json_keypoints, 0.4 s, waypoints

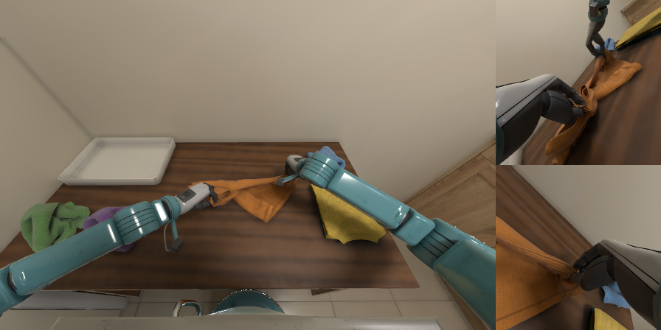R 523 -156 859, 8 0 -100, 100 0 8, 0, tips 17 44 122, 22 57 125, 4 53 124. L 416 119 867, 28 -24 -93, -76 54 -37, 0, tips 13 -49 121, 22 -54 125, 2 -54 124. Base. Head 0 49. Camera 149 0 1354, 66 0 -75, 0 -100 0
{"right": {"points": [513.4, -156.0, 978.2, 513.1, -156.0, 857.7, 533.1, -156.0, 859.3], "thumb": [17.0, 44.3, 121.9], "index": [22.4, 57.3, 125.3], "middle": [4.2, 53.1, 124.2]}, "left": {"points": [381.9, 148.3, 978.3, 408.3, 124.5, 863.2, 423.4, 113.7, 870.7], "thumb": [13.0, -48.8, 120.5], "index": [22.2, -53.7, 124.8], "middle": [1.9, -54.2, 124.5]}, "base": [0.0, 0.0, 0.000], "head": [-0.001, 0.849]}

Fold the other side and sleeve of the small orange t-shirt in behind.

{"right": {"points": [493.7, -156.2, 973.6, 503.4, -156.1, 853.5, 523.2, -156.1, 856.8], "thumb": [19.9, 73.9, 104.9], "index": [19.1, 32.5, 113.1], "middle": [4.8, 43.1, 118.7]}, "left": {"points": [348.7, 147.1, 947.2, 384.7, 118.8, 835.8, 398.8, 107.9, 844.9], "thumb": [19.5, -74.6, 105.1], "index": [18.8, -31.7, 112.9], "middle": [4.6, -41.8, 118.3]}, "base": [-0.1, 0.0, 0.000], "head": [0.001, 0.850]}
